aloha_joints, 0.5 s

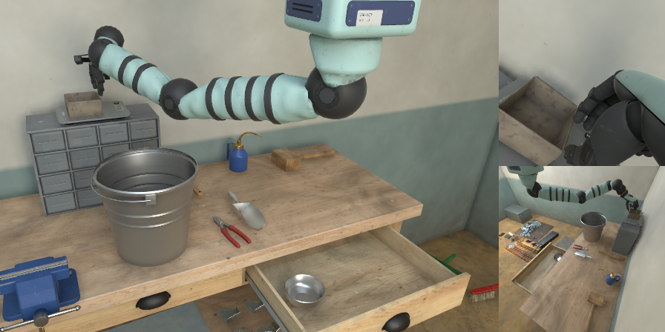R joints -37 72 45 54 -58 -28, 717 362 1283, 26 2 -97, 96 7 26, 27, tips 15 26 124, 22 68 125, 5 68 125, -11 40 66, -27 37 59. Torso joints 393. Base. Camera -627 489 1646, 81 -40 -44, -43 -90 4
[-0.643, 1.248, 0.793, 0.945, -1.011, -0.487, 0.28, 0.015, 0.026, 0.124, 0.022, 0.068, 0.125, 0.005, 0.068, 0.125, -0.011, 0.040, 0.066, -0.027, 0.037, 0.059, 0.393, 0.000, 0.000, 0.000]

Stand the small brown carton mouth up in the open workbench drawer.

[-0.689, 1.239, 0.720, 0.834, -0.963, -0.367, 0.29, 0.016, 0.026, 0.124, 0.023, 0.069, 0.125, 0.005, 0.069, 0.125, -0.011, 0.040, 0.066, -0.027, 0.037, 0.059, 0.393, 0.000, 0.000, 0.000]
